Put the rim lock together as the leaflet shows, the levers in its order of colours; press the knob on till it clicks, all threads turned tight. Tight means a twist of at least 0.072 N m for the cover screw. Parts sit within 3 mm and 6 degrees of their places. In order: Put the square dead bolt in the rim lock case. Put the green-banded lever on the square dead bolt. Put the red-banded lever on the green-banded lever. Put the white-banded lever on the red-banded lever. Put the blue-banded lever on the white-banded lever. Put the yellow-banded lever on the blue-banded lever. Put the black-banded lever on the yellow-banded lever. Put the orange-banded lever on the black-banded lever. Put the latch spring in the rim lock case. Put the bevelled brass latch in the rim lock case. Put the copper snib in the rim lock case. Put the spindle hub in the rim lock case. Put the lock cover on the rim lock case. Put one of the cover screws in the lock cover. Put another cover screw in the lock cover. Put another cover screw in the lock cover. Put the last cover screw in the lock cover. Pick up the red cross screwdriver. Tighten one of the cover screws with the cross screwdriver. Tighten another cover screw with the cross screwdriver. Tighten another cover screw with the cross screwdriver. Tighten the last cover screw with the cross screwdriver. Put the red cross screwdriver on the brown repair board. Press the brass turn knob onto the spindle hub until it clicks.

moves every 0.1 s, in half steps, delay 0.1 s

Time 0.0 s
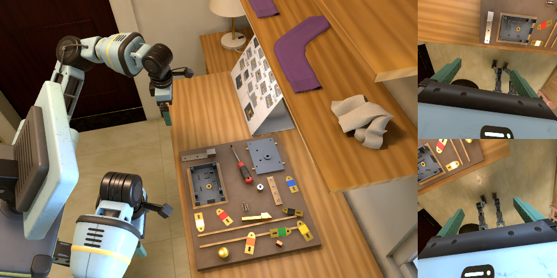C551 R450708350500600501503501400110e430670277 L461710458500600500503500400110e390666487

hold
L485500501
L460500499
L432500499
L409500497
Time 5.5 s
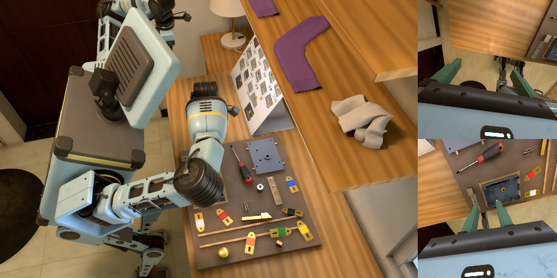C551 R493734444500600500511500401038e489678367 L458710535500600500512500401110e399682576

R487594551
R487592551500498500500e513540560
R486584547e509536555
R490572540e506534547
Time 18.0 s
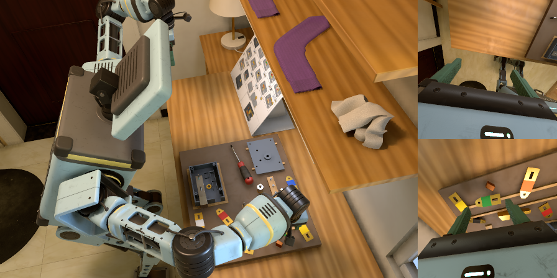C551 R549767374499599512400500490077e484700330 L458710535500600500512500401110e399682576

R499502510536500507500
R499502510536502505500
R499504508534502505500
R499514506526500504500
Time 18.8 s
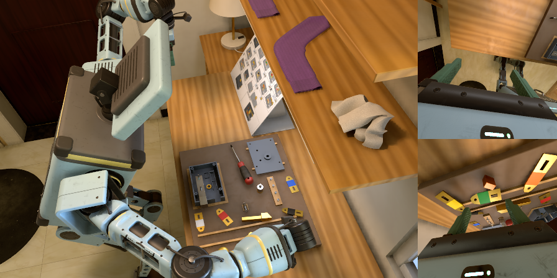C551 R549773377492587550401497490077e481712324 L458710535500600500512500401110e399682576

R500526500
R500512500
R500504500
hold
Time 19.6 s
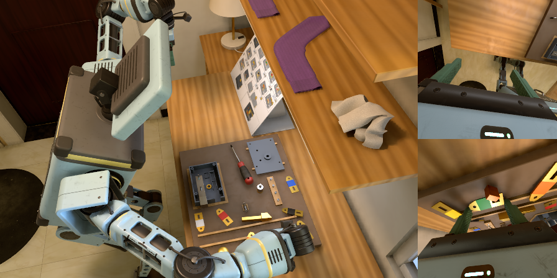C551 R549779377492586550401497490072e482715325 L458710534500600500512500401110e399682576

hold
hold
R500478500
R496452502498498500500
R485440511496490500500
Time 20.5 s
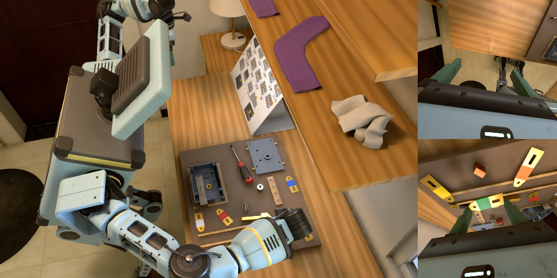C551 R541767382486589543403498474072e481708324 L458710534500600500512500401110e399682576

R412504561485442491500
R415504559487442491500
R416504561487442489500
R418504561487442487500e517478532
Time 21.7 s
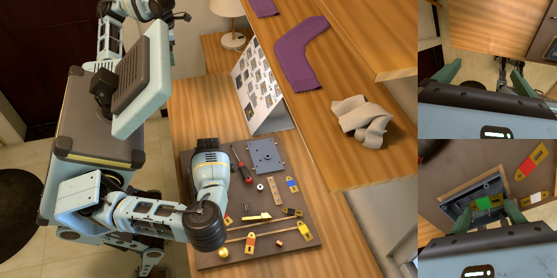C551 R487770422495600500499500400072e491694348 L458710534500600500512500401110e399682576

R474500524501480494500
R487502511500490498500
hold
hold
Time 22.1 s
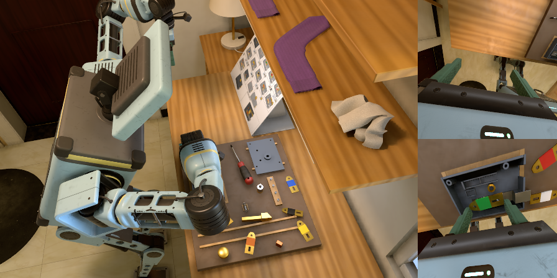C551 R480770428501600499515499401072e493693355 L458710535500600500512500401110e399682576

R500500500
R504500498
R523496494500500502500
R545494488500500504500
R568496480499500506500
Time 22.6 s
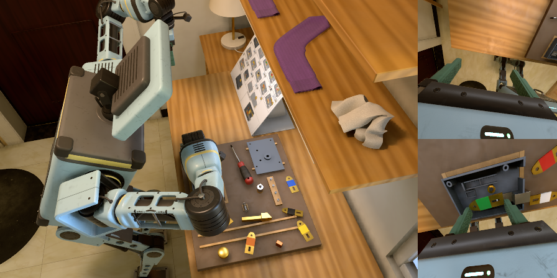C551 R482770427500600499515500401072e493693354 L458710535500600500512500401110e399682576

R585498473497500508500e496512476
R591498472497500508500e497510484
R587502473497500506500e501514492
R568518480498500504500e504520498
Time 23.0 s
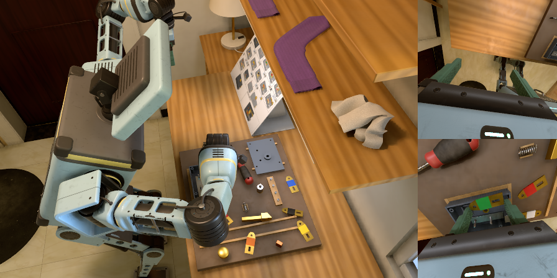C551 R500769422494600498515499401072e492696349 L458710534500600500512500401110e399682576

R547532486498500502500e506522503
R523544492e506520504
R506544499
R500536500
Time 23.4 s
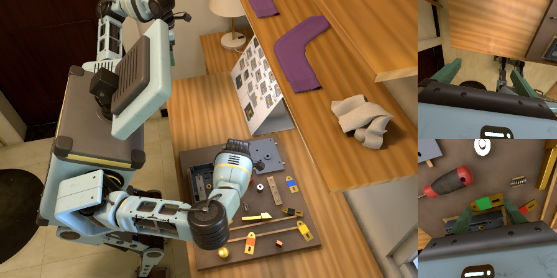C551 R511777419491600497515498401072e493702350 L458710534500600500512500401110e399681576

R500522500
R500510500
hold
hold
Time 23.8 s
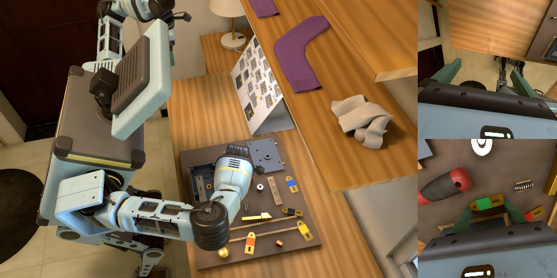C551 R511781419492600497515499401072e494703350 L458710534500600500512500401110e399681576

R500502500500500500510
R500502500500500500506
hold
hold
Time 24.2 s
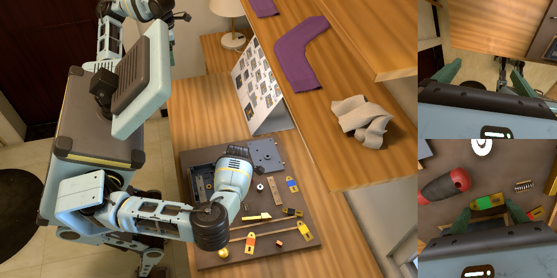C551 R511781419492600498515499401078e494704350 L458710534500600500512500401110e399682576

R500490500
R500466500
R500446502500504500500
R502442504500512500500
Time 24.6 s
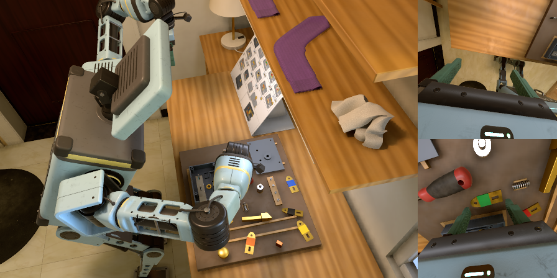C551 R511776419492600498515499401078e493702349 L458710535500600500512500401110e399682576

R504454504500532498500
R506476504500556496500e494478497
R504492504500570496462e494480497
R504498504498574496500e496484500
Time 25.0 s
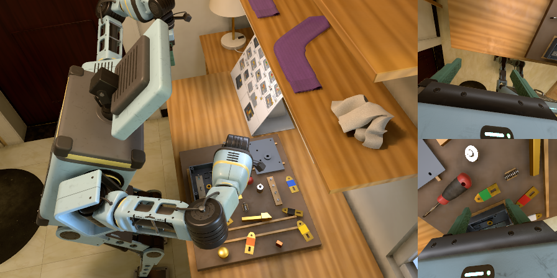C551 R511768420493600500484499401078e492697348 L458710534500600500512500401110e399681576

R504498502498576496500
R504498502498576496500
R504498502498576496500
R504498504496574496500e497480510
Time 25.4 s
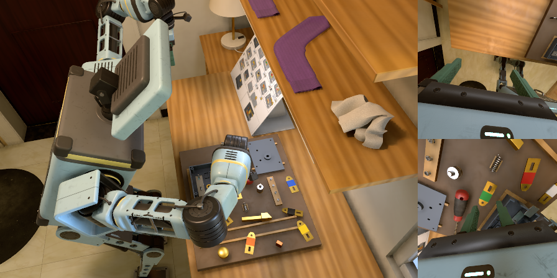C551 R512768420497600502433499426040e491694348 L458710534500600500512500401110e399681576

R504500502496568496500
R504498502498560498500
R502500500498548498500
R502500500498534498500
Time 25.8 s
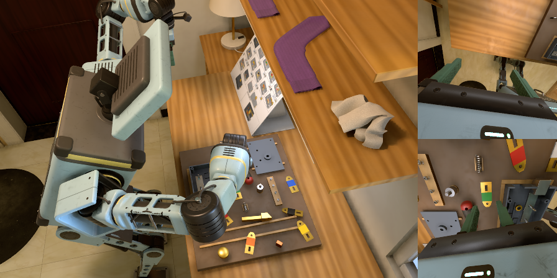C551 R513767421500600501406500466040e491691350 L458710535500600500512500401110e399682576

R502500502498520500500
hold
hold
hold
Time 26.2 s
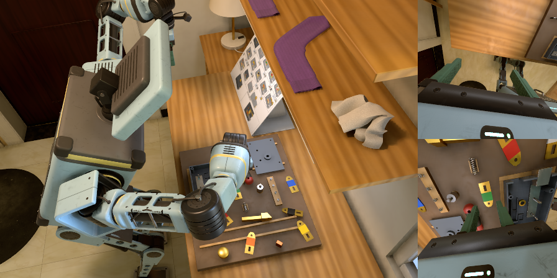C551 R513767421500600499402500479040e491690351 L458710535500600500512500401110e399682576

hold
R498524500502500500500e502504500
R498548498
R500554498
R500550500
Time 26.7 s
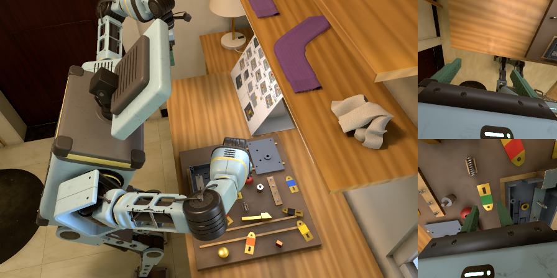C551 R513774421500600500402500479040e492692352 L458710535500600500512500401110e399681576

R500538500
R500526500
R500512500
R500504500
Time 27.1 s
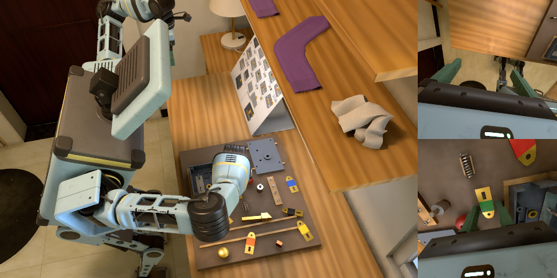C551 R513781421500600500402500479040e493696353 L458710534500600500512500401110e399681576

R500504500500500500483
hold
hold
hold
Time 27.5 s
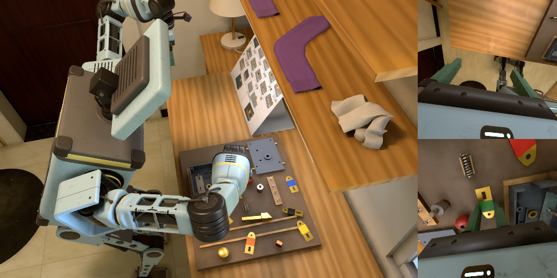C551 R513781421500600500402500479027e493697353 L458710534500600500512500401110e399681576

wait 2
R500482500
R498460500
R490444503
R473444508500502500500
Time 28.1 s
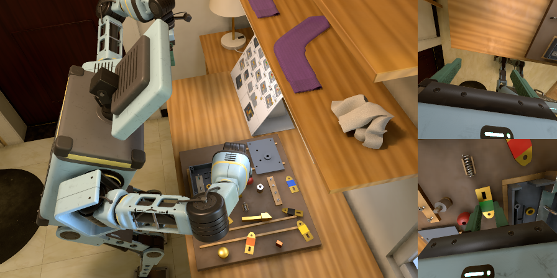C551 R513776421500600501402500479027e492693351 L458710535500600500512500401110e399681576

R444464515e490466501
R420488521500504500500e493468513
R410502522500504500500
R410502522500504500500
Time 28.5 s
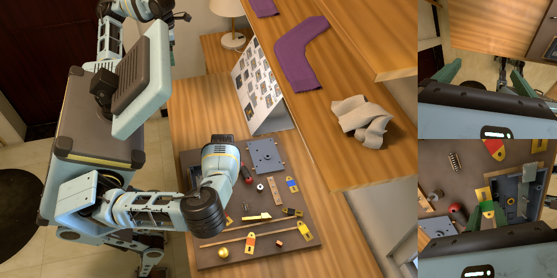C551 R502770424501600501402501480027e490688352 L458710534500600500512500401110e399682576

R420502521500504502500
R434502516500504502500
R453502512
R469500507500502500500
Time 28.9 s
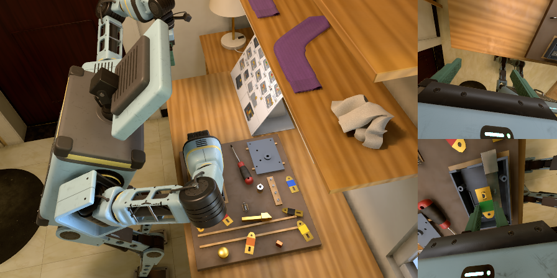C551 R484770428500600500401500483027e491685357 L458710535500600500512500401110e399682576

R486500505
R496500502
hold
hold
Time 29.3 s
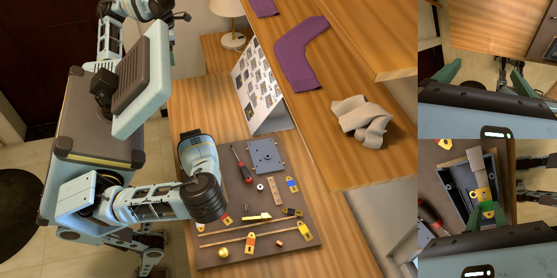C551 R480770429500600500401500484027e491685359 L458710535500600500512500401110e399682576

R500506500
R498512500
R498514500
R500516500e501500508
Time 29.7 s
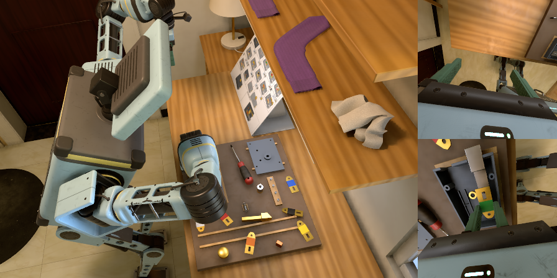C551 R480772429500600500401500484027e491685360 L458710535500600500512500401110e399682576

R500522500e503504510
R500528500
R500526500
R500520500
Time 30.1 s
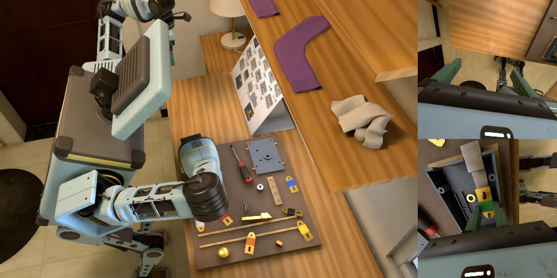C551 R480777429500600500401500484027e492687361 L458710535500600500512500401110e399682576

R500510500
hold
R500500500
hold
R500500500500500500510
R500500500500500500503
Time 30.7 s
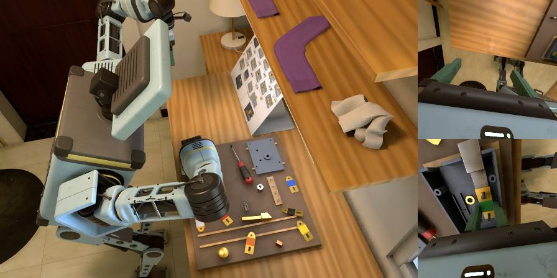C551 R480779429500600500401500484027e493689362 L458710534500600500512500401110e399682576

R500496500
R500476500
R502454496
R512448481500492500500
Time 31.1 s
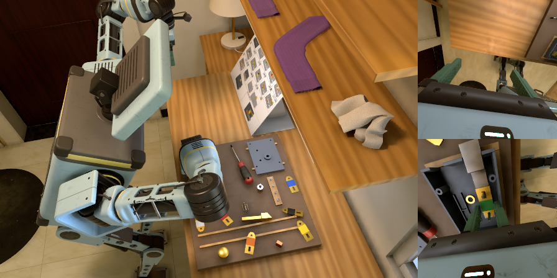C551 R480777429500600500401500484030e492688361 L458710535500600500512500401110e399682576

R524454460500484500500
R538474435500474500500
R547492420500466502510e471508411
R550500412500464502500
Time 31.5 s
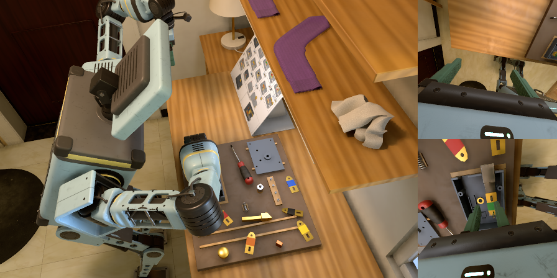C551 R485767421501600501404501473030e488685349 L458710535500600500512500401110e399682576

R550500414500466500500
R545500424498470500500
R538500437498474500500
R528502454500480500500
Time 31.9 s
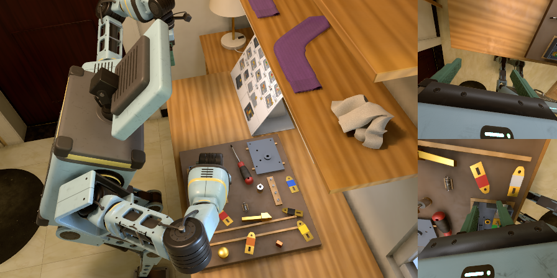C551 R496767402500600501414500450040e481689330 L458710534500600500512500401110e399682576

R519502469500488500500
R509500485498494500500e494496496
hold
hold
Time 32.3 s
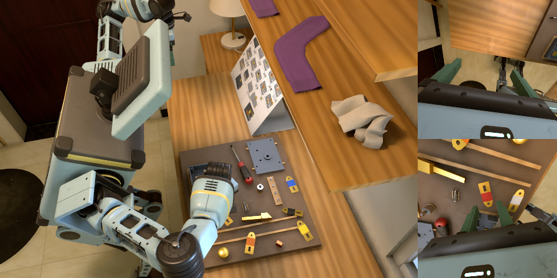C551 R500768395499600501420500441040e477691325 L458710534500600500512500401110e399682576

R500524502500500498500
R500546502
R500554500
R500550500
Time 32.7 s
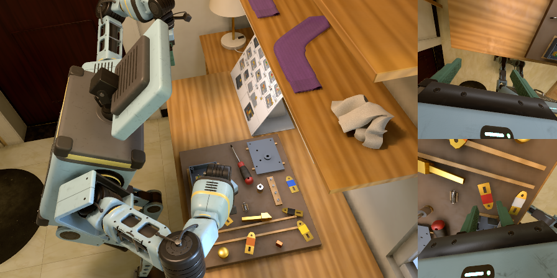C551 R500773395500600500420500440040e479693325 L458710534500600500512500401110e399682576

R500538500
R500526500
hold
R500504500
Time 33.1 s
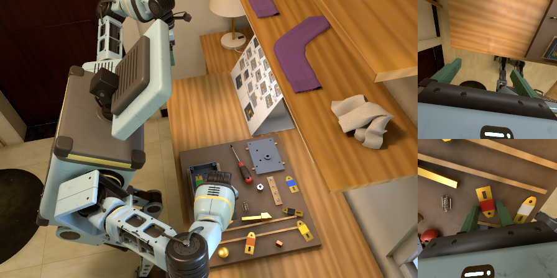C551 R500781395500600500420500440040e481697326 L458710534500600500512500401110e399682576

R500504500500500500483
hold
hold
hold
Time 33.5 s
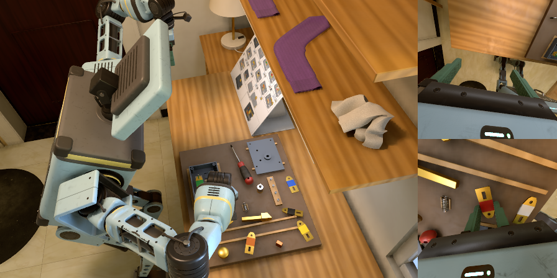C551 R500781395500600500420500440027e481698326 L458710534500600500512500401110e399682576

hold
R500504500500500500495
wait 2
R500478500e494484497
R500454502500502500500e490470499
R490442517500508500500
R479448534500514500500
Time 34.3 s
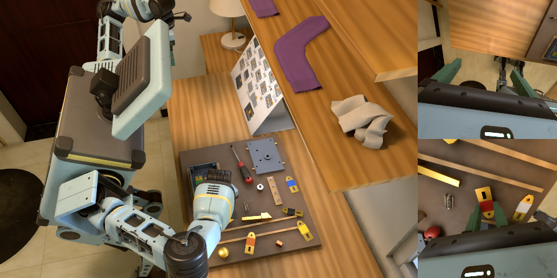C551 R500776396500600500419501441027e480694326 L458710534500600500512500401110e399682576

R465468559500524500500
R453490580500532500500e534472571
R448502590500534500500
R448502590500536500500
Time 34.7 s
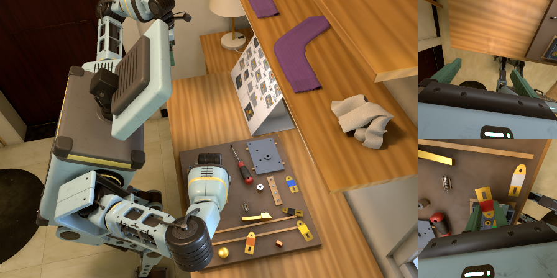C551 R493769407501600500410500456027e484688336 L458710534500600500512500401110e399682576

R453504580502534500500
R460502567502528500500
R472502548502520500500e511490555
R483500531500512500500
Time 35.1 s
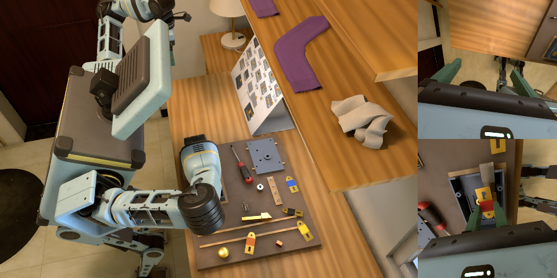C551 R482770425501600500402501479027e490686354 L458710535500600500512500401110e399682576

R493500515500506500500
hold
hold
hold
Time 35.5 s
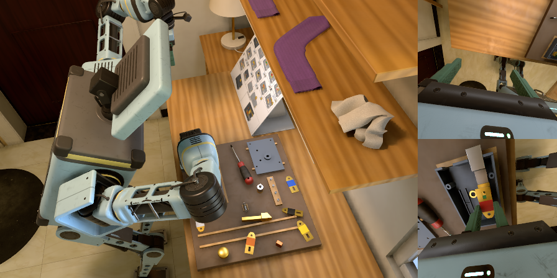C551 R480770429501600500401501485027e491684360 L458710535500600500512500401110e399681576

hold
R500506500
R500510500
R500512500
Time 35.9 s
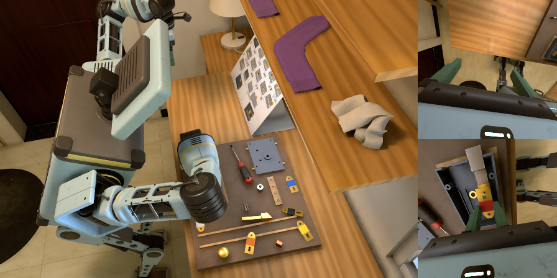C551 R480771429500600500401500484027e491685360 L458710535500600500512500401110e399681576

R500514500
R498522500
R500526500
R500524500
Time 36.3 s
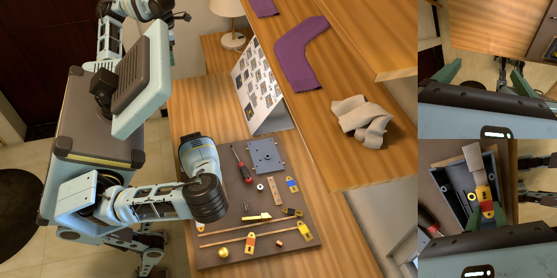C551 R480775429500600500401501484027e492687361 L458710534500600500512500401110e399681576

R500518500
hold
R500502500
hold
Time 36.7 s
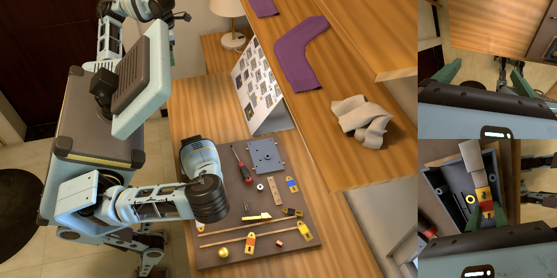C551 R480778429501600500401501484027e493689361 L458710534500600500512500401110e399681576

hold
R500500500500498500510
R500500500500498500503
R500486500
R498462500
R499450494500510500500e483464485
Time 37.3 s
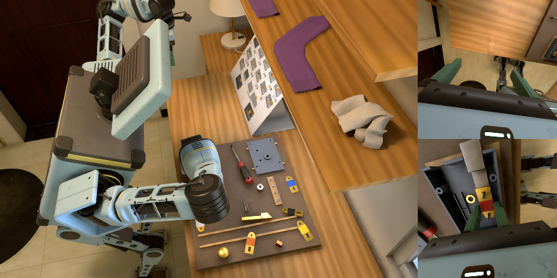C551 R480777429501600500401501484030e493689361 L458710535500600500512500401110e399681576

R499456484500528500500
R502468478500548500500
R500484472500564500500
R501496468500574500510e486486471
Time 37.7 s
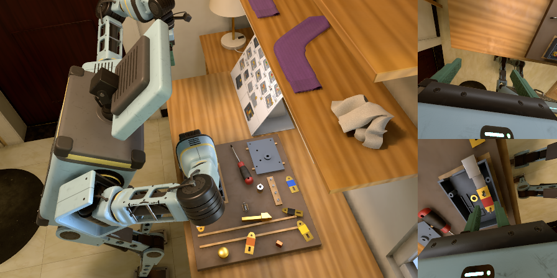C551 R480768426501600500400501504030e489682356 L458710535500600500512500401110e399682576

R499500466500578500500e484484471
R499500464500578500500e487496467
R499502464500578500500e492514457
R501502464500578500500
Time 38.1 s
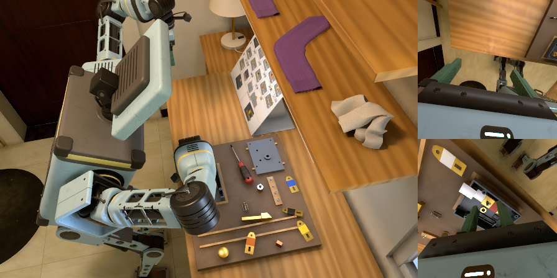C551 R480767419501600500418501558040e486680349 L458710535500600500512500401110e399682576

R501500464500576500500
R499500466500578500500e490520457
R499500466500578502500
R499500464500578502500
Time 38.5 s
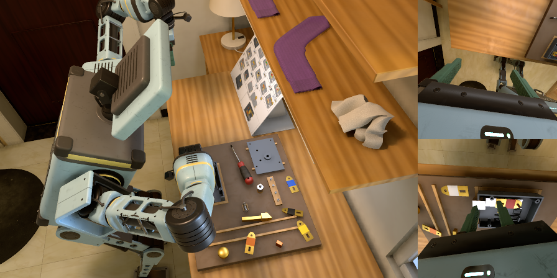C551 R480767411501600500465500594040e484683340 L458710535500600500512500401110e399682576

R501500464500578500500e482518456
R501500466498576500500e484522456
R499500464498576500500e479510460
R499500464500578500500
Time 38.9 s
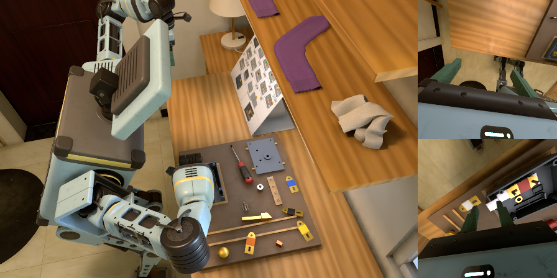C551 R480767403500600500523500597040e480687330 L458710534500600500512500401110e399682576

R499500466500578500500e478524458
R501500466500578500500e477528462
R501502464500578500500
R499500466500572500500
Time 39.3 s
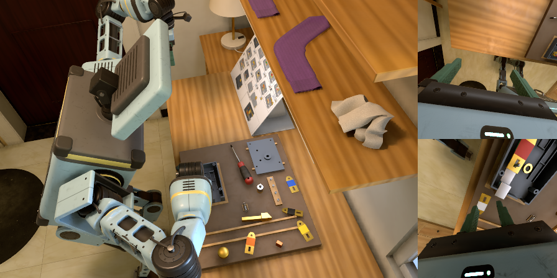C551 R480767396500600501574499568040e475691321 L458710534500600500512500401110e399682576

R498500472498562500500
R500500478498550500500
R501500484500536500500
R501500490500520500500e491496493
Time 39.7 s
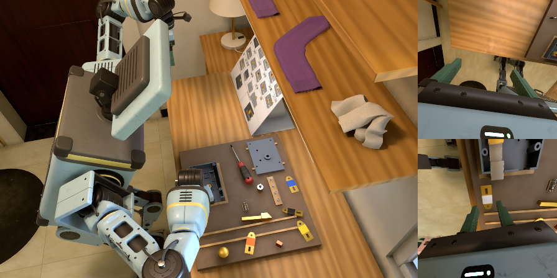C551 R480767389500600500597500526040e470694315 L458710534500600500512500401110e399682576

hold
hold
hold
hold
